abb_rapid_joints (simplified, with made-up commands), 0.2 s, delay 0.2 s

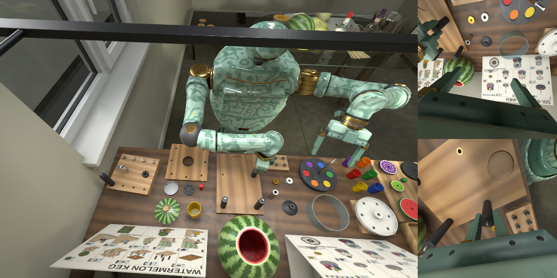R joints 98 7 -87 98 -131 114 156, 434 36 112, 0 0 -100, -98 22 0, 25. L joints 123 66 -80 126 127 -104 74, 473 248 309, 48 -16 -86, 34 94 1, 110. Torso joints 249. Base. Camera 810 -176 877, -56 -2 -83, -5 100 1
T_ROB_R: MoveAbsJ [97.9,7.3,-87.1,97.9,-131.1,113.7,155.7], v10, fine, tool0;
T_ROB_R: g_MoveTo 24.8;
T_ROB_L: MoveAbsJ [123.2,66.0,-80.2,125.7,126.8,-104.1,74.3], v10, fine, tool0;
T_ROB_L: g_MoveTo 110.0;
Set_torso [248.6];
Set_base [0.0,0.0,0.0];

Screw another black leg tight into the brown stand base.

T_ROB_R: MoveAbsJ [98.0,7.2,-87.1,97.8,-130.9,113.7,155.7], v10, fine, tool0;
T_ROB_R: g_MoveTo 34.8;
T_ROB_L: MoveAbsJ [123.2,66.1,-80.2,125.7,126.8,-104.1,74.3], v10, fine, tool0;
Set_base [0.0,0.2,0.0];
